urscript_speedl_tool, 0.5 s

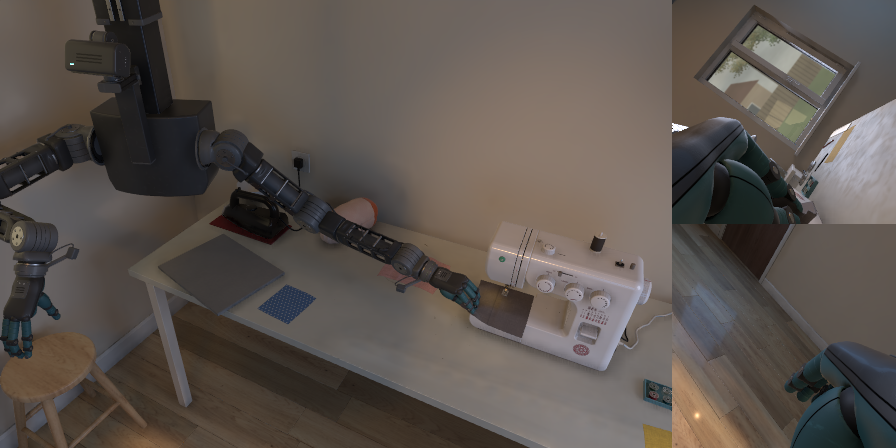R -672 801 774, 0 100 0, -9 0 -100, 96, tips 15 -12 123, 21 106 124, 4 106 125, -13 107 122. L 377 905 975, 68 70 -22, -43 63 65, 0, tips 15 -42 124, 22 -51 126, 5 -48 126, -12 -47 122. Base. Camera 1735, 0 54 84, 100 0 0

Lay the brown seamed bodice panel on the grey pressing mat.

speedl(in_tool([0.000, 0.000, 0.000, 0.00, 0.00, 0.00]), a=5) # right
rq_move(0) # right
set_thumb([0.000, 0.000, 0.000]) # right
set_index([0.000, 0.000, 0.000]) # right
set_middle([0.000, 0.000, 0.000]) # right
set_ring([0.000, 0.000, 0.000]) # right
speedl(in_tool([0.012, 0.009, -0.124, 0.01, -0.01, -0.17]), a=5) # left
rq_move(255) # left
set_thumb([0.000, 0.000, 0.000]) # left
set_index([0.000, 0.000, 0.000]) # left
set_middle([0.000, 0.000, 0.000]) # left
set_ring([0.000, 0.000, 0.000]) # left
set_base([0.000, 0.000, 0.000])
